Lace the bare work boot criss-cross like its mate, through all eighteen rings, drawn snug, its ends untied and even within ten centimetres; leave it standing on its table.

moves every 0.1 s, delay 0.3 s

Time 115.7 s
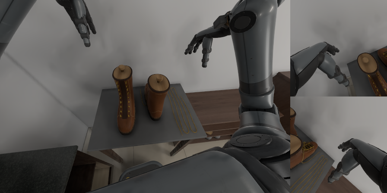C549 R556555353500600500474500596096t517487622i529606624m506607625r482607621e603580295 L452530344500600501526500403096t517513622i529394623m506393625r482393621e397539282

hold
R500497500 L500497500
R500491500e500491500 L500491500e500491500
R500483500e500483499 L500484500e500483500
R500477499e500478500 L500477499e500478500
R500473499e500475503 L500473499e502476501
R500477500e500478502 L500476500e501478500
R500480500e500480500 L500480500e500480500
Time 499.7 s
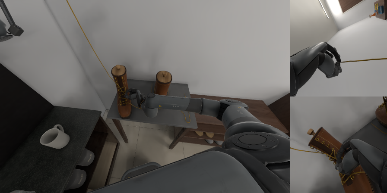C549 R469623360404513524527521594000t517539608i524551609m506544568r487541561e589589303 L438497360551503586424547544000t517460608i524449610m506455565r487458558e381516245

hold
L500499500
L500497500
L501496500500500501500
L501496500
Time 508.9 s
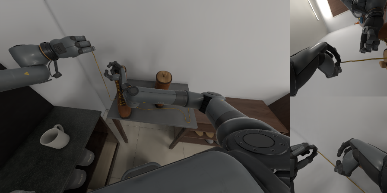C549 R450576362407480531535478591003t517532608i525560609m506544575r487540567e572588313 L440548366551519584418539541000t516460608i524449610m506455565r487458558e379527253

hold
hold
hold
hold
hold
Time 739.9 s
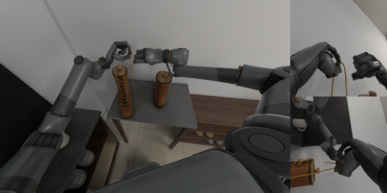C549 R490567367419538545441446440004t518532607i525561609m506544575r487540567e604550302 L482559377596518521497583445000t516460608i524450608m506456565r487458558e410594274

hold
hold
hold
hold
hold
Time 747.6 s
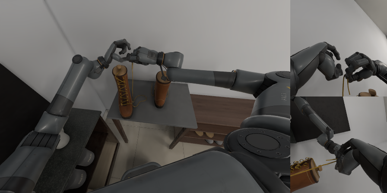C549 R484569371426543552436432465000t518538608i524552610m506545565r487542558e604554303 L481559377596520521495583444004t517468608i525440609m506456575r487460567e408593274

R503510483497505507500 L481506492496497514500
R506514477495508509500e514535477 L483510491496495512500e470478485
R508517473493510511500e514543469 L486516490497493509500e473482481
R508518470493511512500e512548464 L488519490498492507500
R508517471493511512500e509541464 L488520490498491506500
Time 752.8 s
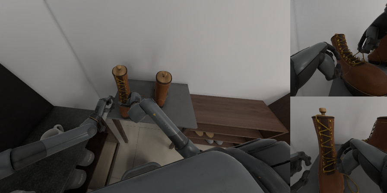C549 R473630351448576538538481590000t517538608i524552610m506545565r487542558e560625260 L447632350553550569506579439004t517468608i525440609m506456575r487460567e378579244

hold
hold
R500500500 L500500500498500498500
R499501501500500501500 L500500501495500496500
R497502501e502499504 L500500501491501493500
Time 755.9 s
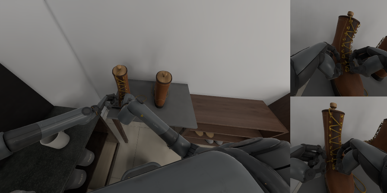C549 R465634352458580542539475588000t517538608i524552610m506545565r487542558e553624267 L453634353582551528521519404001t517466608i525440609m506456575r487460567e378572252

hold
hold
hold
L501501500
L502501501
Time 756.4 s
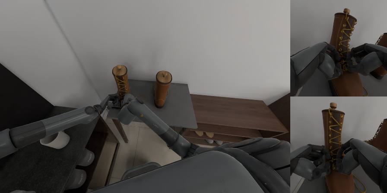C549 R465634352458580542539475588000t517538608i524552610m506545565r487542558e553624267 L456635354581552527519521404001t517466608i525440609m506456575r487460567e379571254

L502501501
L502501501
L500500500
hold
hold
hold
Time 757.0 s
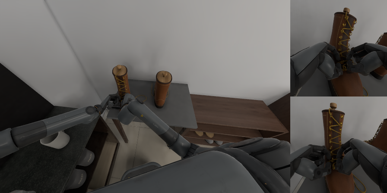C549 R465634352458580542539475588000t517538608i524552610m506545565r487542558e553624267 L456636354581552527519521404001t517466607i525440609m506456575r487460567e380572255

Lt500501500
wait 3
L501501500t500500501i500501500
Lt500496501i500505500
hold
Lt500496500i500505500
Lt499496500i499505500
hold
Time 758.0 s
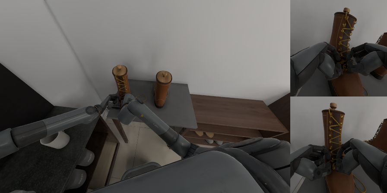C549 R465634352458580542539475588000t517538608i524552610m506545565r487542558e553624267 L456636354581552527519521404001t518466607i525442609m506456575r487460567e380572255

Lt499497500i499505499
L501501501t499496500i499506498
hold
Lt500496500
Lt500498499i500503498r500500499
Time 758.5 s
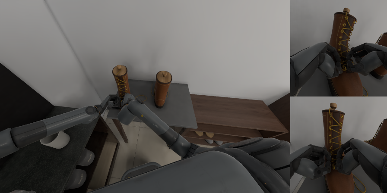C549 R465634352458580542539475588000t517538608i524552610m506545565r487542558e553624268 L456636354581552527519521404000t518462608i524448610m506456575r487460567e380572255

L501501502t501496497i500505496m500500497r500500497
hold
Lt500495498m500500497r500500497
Lm500500497r500500497
Lm500500497r500500497
Lm500500497r500500497
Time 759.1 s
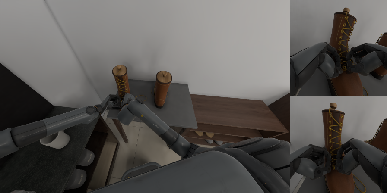C549 R465634352458580542539475588000t517538608i524552610m506545565r487542558e553624267 L456636354581552527519521404000t518462607i524450609m506456572r487460564e380571255

Lm500500497r500500497
Lm500500497r500499498
Lm500500497r500499498
Lm500499498r500499499
L499501501r500499499
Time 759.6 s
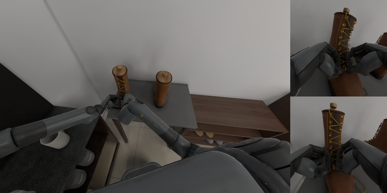C549 R465634352458580542539475588000t517538608i524552610m506545565r487542558e553624267 L457636354581552527519521404000t517462607i524450609m506456568r487460560e380571255

L498501500
L496501500
L496501500
L496501500
L496501500
hold
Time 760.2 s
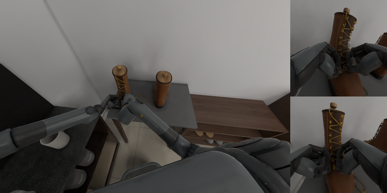C549 R465634352458580542539475588000t517538608i524552610m506545565r487542558e553624267 L456636354581552527519521404000t517462608i524450609m506455565r487458558e379572255

hold
R500500500
hold
hold
hold
R500500500
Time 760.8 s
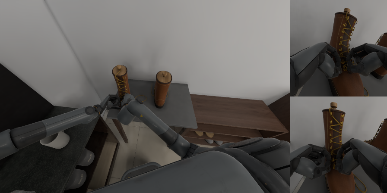C549 R464635352458580542539475588000t517538609i524552610m506545565r487542558e552624267 L455636354581552527518521404000t517462608i524450609m506455565r487458558e379572254

hold
hold
hold
R500500500
hold
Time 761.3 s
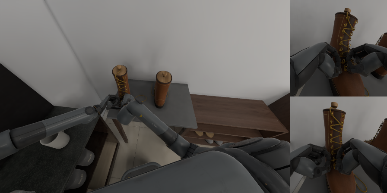C549 R464635352458580542539475588000t517538608i524552610m506545565r487542558e552624267 L455636354581552527519521404000t517462608i524450609m506455565r487458558e379572254

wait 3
Ri500496497m500500501r500500501
Rt500501498i500501498m500499505r500499504
Rt500498499i501505499m500498508r500498507
Rt500497499i501506499m500499508r500498507
Rt500496500i500506500r500499505 Lt501496498i500504497
Ri500503500m500501503 Lt501497498i500503498m500500501r500500501
Rt500499500 Lm500501502r500501502
hold
R501499500 Lm500501502
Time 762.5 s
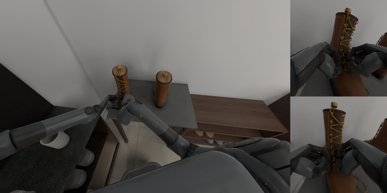C549 R464635352458580542539475588000t517535607i525558609m506543574r487540566e552624267 L455636354581552527519521404000t517462608i524450609m506455565r487458558e379572254

R503497500 Lr500500501
R504495499
R504493497t500499500 L500499500
R506491496t500498500i500502500 L497498499
R511488495 L494497498
R518490496 L491496496m500500501
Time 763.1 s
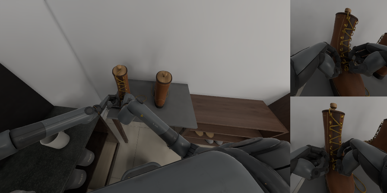C549 R465634352458580542539475588000t517534607i525559609m506544575r487540566e553624267 L455636354581552527519521404000t517462608i524450609m506456568r487459560e379572254

R524493498 L487495495
R525497500 L486494496
R521499500 L488495497
R514500500 L492497498
R507500501 L495499498
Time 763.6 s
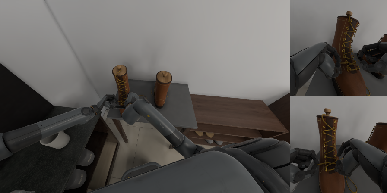C549 R473629350458580542539475588003t517533607i525560609m506544575r487540566e559624265 L451634353581552527519521404000t517462608i524450609m506457569r487459561e378572250

hold
R501500500
hold
hold
hold
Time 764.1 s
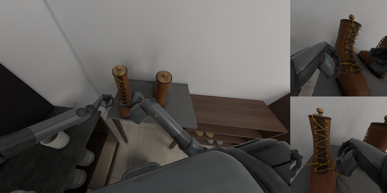C549 R479628350457580542539475589003t517533607i525561609m506544575r487540566e564624263 L447633352581552527519521404000t517462608i524450609m506456569r487459561e376573245

L498499500
L495497499
L492496498
L489495498
L487493498
L486493497
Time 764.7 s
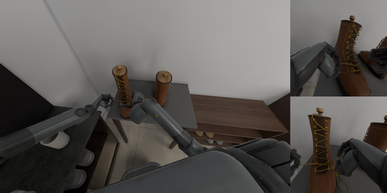C549 R479628350458580542539475589003t517533607i525561609m506544575r487540566e564624263 L445632352581552527519521404000t517462608i524450609m506456569r487459561e376573244

L488494497
L491495498
L495497499
L498499500
hold
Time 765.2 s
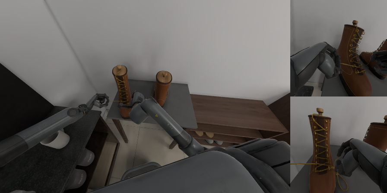C549 R479628350458580542539475589003t517533607i525561609m506544575r487540566e564624263 L439629350581552527519521404000t517462608i524450609m506456569r487459561e376577237

L500499500
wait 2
R499498500501500501500 L500499500502501501500
R498495500503501503500 L499498500505501503500
R496491501505501506500 L498497499509502506500
R494487501506501508500 L497495499513503508500
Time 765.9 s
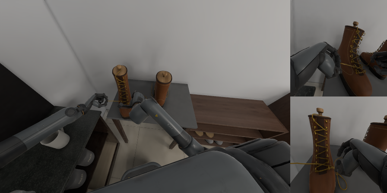C549 R479628350458580542539475589003t517533607i525561609m506544575r487540566e564624263 L438628350581552527519521404000t517462608i524450609m506456569r487459561e376578235

R494485501507501509500 L496494499514503509500
R494484502507501510500 L495492500515503510500
R493484502507500511500 L496490501516503510500
R493485502507499510500 L496489501516503510500
R493485502507499510500 L497487502515504510500
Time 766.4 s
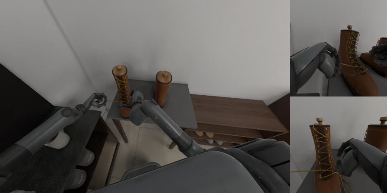C549 R477623351450571550544471585003t517533607i525561609m506544575r487540566e564624261 L436626350576556533511540409000t517462608i524450609m506456569r487459561e381590228

R493484502507499511500 L498485503515504510500
R494484502507499511500 L499483503516504510500
R494485502506498510500 L500483503516504510500
R493485503506497510500 L500482504516504510500
R493485503506497510500 L501481505515503510500
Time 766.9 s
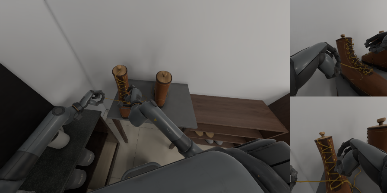C549 R472614353437553557549469582003t517533607i525561609m506544575r487540566e563624259 L434619351567558546495565424000t517462608i524450609m506456569r487459561e390602224

R494485503505497510500 L501480505515503510500e506505508
R494485503505496510500 L502478505515504510500e505504510
R493485503505496510500 L502477505515504510500e506504511
R493485503505496510500 L503475506516504509500e506503512
R493484503504495510500e500499507 L503474507516504509500e505502514
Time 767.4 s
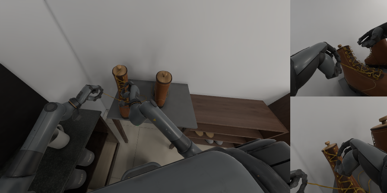C549 R468605354426533559551470581003t517533607i525561609m506544575r487540566e562624259 L434609354560555558476582448000t517462608i524450609m506456569r487459561e396608227

R493485503504494510500e504498514 L503474507515503510500
R493485503504494509500e503498513 L504471507515503510500
R493485503503494509500 L506469507515504510500
R493484503503494509500 L505468506516504510500
R493484503503494508500 L505466506516504510500
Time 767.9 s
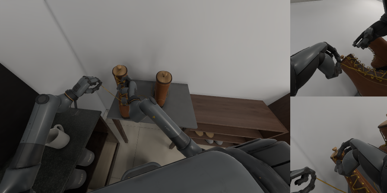C549 R464595356417513554549472583003t517533607i525561609m506544575r487540566e562624263 L435595358555547570458587475000t517462608i524450609m506456569r487459561e398609234

R493485504502493508500 L506464507515504510500
R493484504502492508500 L506461508515503510500
R493484504502492508500 L506459507515503510500e495486522
R493484503502493507500 L506459505514503509500
R493485503501493507500 L506459504513503509500
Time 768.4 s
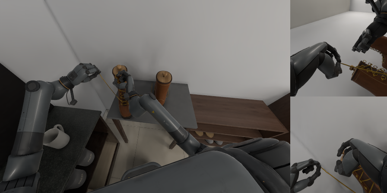C549 R460586358410497544544475587003t517533607i525561609m506544575r487540566e561623268 L438577362552535578441580504000t517462608i524450609m506456569r487459561e399607244

R493486503501493506500 L506460503512503508500
R495489503501494505500e504494516 L504468502509502506500
R497493502500496503500 L502479501506501504500
R498496501500498501500 L501489501503501502500
R499498500
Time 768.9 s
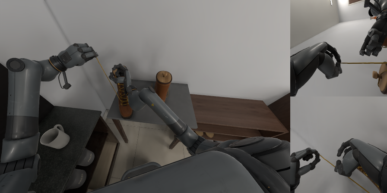C549 R456577359407483531535478591003t517533607i525561609m506544575r487540566e561621275 L441554365552523582429565527000t517462608i524450609m506456569r487459561e397599257

hold
hold
hold
hold
R495499501
R490497502500500501500
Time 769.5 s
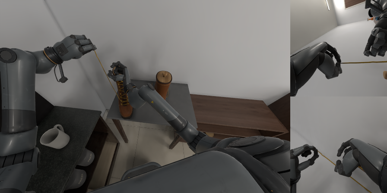C549 R455575360406480528532479592003t517533607i525561609m506544575r487540566e562619279 L442548365552520583427560532000t517462608i524450609m506456569r487459561e397596260

R484496504
R481495506
R482495506
R485497504e489496509
R491498502500500500500e495496509
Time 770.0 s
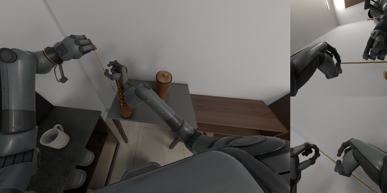C549 R449574361406479528532479592003t517533607i525561609m506544575r487540566e558619281 L442548365552520583427560532000t517462608i524450609m506456569r487459561e397596260

R495498501e499496507
Re500498504
hold
hold
L500499500
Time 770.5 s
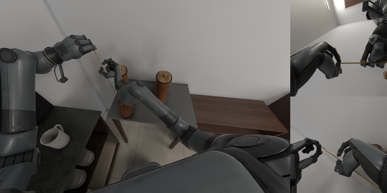C549 R444573363406479527532479592003t517533607i525561609m506544575r487540566e553617285 L442548365552520583427560532000t517462608i524450609m506456569r487459561e397596260

hold
Rt500503500i500497500
Rt500505500i499495500
Rt500505500
Rt500504500i499495500
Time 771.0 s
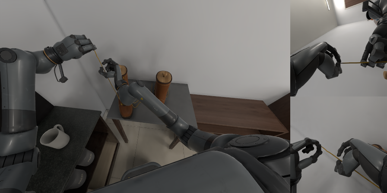C549 R444573363406479528532479592003t517533607i525560609m506544575r487540566e553617286 L442548365552520583427560532000t517462608i524450609m506456569r487459561e397596260

Rt500503500i499495500
Rt500503500i499495500
Rt500503500i499495499
Rt500504500i499494499
Rt500500499i500498499
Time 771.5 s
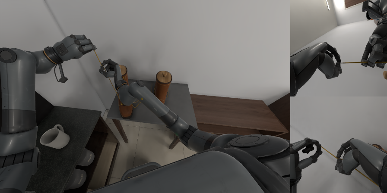C549 R444573363406479528532479592000t517538608i525554609m506544575r487540566e553617286 L442548365552520583427560532000t517462608i524450609m506456569r487459561e397596260

Rt501504498i500496497m500500499r500500499
Rt501506497i500494496m500500497r500500497
hold
Rm500500497r500500497
R500499500m500500497r500500497
R500498500m500500497r500500497
R500497500m500500497r500500497
R500497500m500500497r500501498
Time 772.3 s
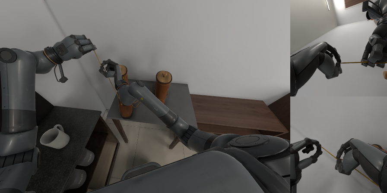C549 R444572363406479528532479592000t517538608i524552610m506544572r487540563e553617286 L442548365552520583427560532000t517462608i524450609m506456569r487459561e397596260

Rm500500497r500501498
Rm500500497
Rr500501499
Rr500501499
L500500499501500500500
L498501496503500498500
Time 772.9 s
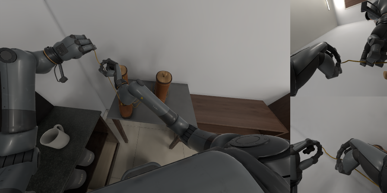C549 R444571363406479528532479592000t517538608i524552610m506544566r487541559e553617287 L442548365552520583427560532000t517462608i524450609m506456569r487459561e397596260

R500498499 L496502492505500497500t501497499r500500501
R500497499 L492503487508500495500t501499499i500500499m500500501r500500502
R500496500 L490504484511500493500t501503500i501494500m500500504r500501504
R500496500 L491504487510500494500t501505500i501490500m500500506r500501505
R500495500 L494502491506500496500t500506500i501490500
L497500494503500498500t500504500e501503495
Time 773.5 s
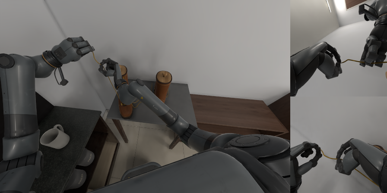C549 R444571363406479528532479592000t517538608i524552610m506544566r487542558e553616287 L440549362553511584430561536000t517462608i524450609m506456569r487459561e399601257

R501498500 L498500495i500498500r500500501
R500498500 L495498491
R500496500501499500500 L491497486499499500500
R500487500504498499500 L491497485496496500500
R500475500506496497500 L493497486493494499500
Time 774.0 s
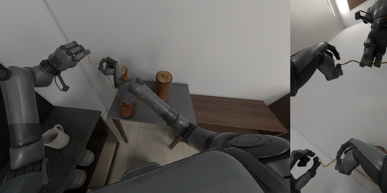C549 R444569363406479528532479592000t517538608i524552610m506544566r487542558e554616288 L436549357553499585434562542004t517468608i525439609m506457575r487460566e403606252

R501461501509493496500 L497499491491490499500
R501451501512491495500e527450551 L500501497489487499500
R500446501513491494500e530433554 L502502499489486498500
R499446501513491494500e526426547 L502502499490485497500
R498453499512491495500e519433533 L501502498492486497500e475479473
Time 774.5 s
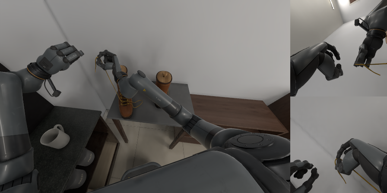C549 R444559364404481520525470592000t517538608i524552610m506544566r487542558e559608299 L432548350545507589430566530004t517468608i525439609m506456575r487460567e398607243

R497459498510492495500e512442522 L501502498494487498500
R496462497509493495500e507448515 L502503499496488498500e487485483
R495461497510494495500e505449511 L503504499499488497500
R494461497510494495500e501450508 L503503498501487497500e534538504
R493458496511492495500e499450506 L502504499502487498500
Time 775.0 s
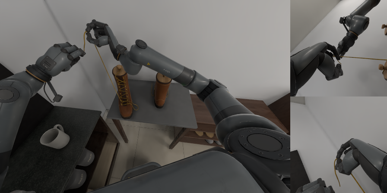C549 R443532363401488500507448585000t517538608i524552610m506544566r487542558e570573320 L432550350521522595430571499004t517468608i525439609m506456575r487460567e386597229

R493452495512491494500e494448503 L501505499505488499500
R492448494513491494500e490454501 L500508499508491500500
R491446494513492494500 L499508498510497502500
R491448495513492494500 L499508499509504505500
R491455496511492495500 L498507500507509506500
